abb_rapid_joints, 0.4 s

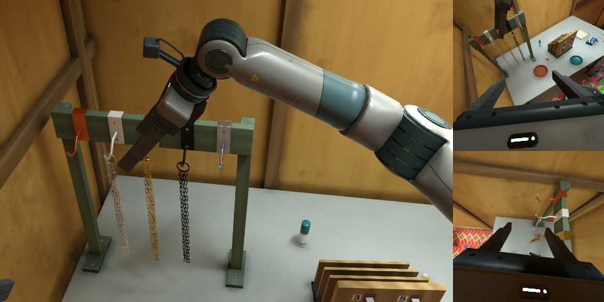R joints 90 17 -65 70 -102 77 4, 821 0 1287, 41 42 -81, 73 -69 1, 92. L joints 67 64 -30 125 -78 80 -5, 532 242 1336, 40 -62 -68, -88 -45 -11, 128. Torso joints 844. Camera 207 244 1808, 62 -45 -64, -57 -82 3
T_ROB_R: MoveAbsJ [89.9,16.7,-65.3,69.9,-102.4,76.9,4.2], vmax, fine, tool0;
T_ROB_R: g_MoveTo 91.7;
T_ROB_L: MoveAbsJ [66.5,63.7,-30.0,125.4,-78.1,79.7,-5.2], vmax, fine, tool0;
T_ROB_L: g_MoveTo 128.0;
Set_torso [843.6];

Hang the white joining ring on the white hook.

T_ROB_R: MoveAbsJ [91.2,17.5,-65.3,79.2,-102.8,79.6,13.2], vmax, fine, tool0;
T_ROB_R: g_MoveTo 99.9;
T_ROB_L: MoveAbsJ [66.6,63.6,-30.2,125.4,-78.2,79.8,-5.1], vmax, fine, tool0;
